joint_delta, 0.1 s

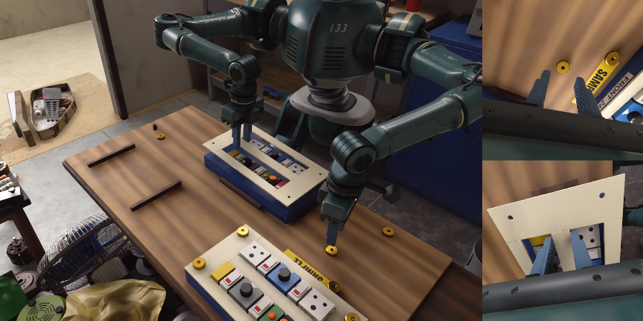R joints 94 26 -95 110 -88 89 5, 388 -64 97, -1 -5 -100, -98 20 0, 27. L joints 102 45 -113 83 -80 77 -51, 531 280 77, 1 1 -100, 100 6 1, 39. Torso joints 351. Base. Camera 1070 424 672, -64 -46 -61, -58 81 0

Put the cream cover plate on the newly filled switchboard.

R493499496499492493501473 L500500500501500500500500
